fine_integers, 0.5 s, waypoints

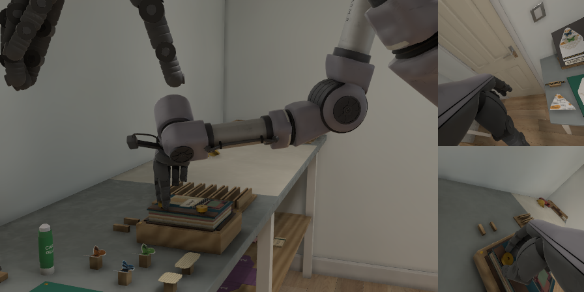R 419 -420 95, 0 -1 -100, -3 -100 1, 24, tips 12 24 124, 22 63 125, 5 62 126, -12 43 56, -28 40 51. L 527 210 393, 0 -1 -100, -100 0 0, 96, tips 15 12 123, 26 -105 124, 5 -106 125, -16 -106 122, -40 -102 103. Base. Camera 515 620 407, -20 -96 -18, -98 20 1
41949,-42030,9525,31328,-435,-15,2383,1235,2402,12415,2191,6332,12517,500,6238,12572,-1175,4258,5588,-2768,3988,5096,52661,20983,39336,22248,-22140,74,9600,1504,1197,12309,2592,-10541,12444,500,-10618,12530,-1612,-10640,12165,-3973,-10204,10317,0,0,0

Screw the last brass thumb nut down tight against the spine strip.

41406,-42048,13009,30979,421,121,6004,1537,696,12419,2396,8543,12523,500,8531,12555,-1158,4066,6491,-2737,3777,5910,52666,20982,39344,22248,-22141,75,9600,1500,1194,12310,2592,-10540,12445,500,-10616,12531,-1612,-10641,12165,-3972,-10203,10318,-6,-18,0
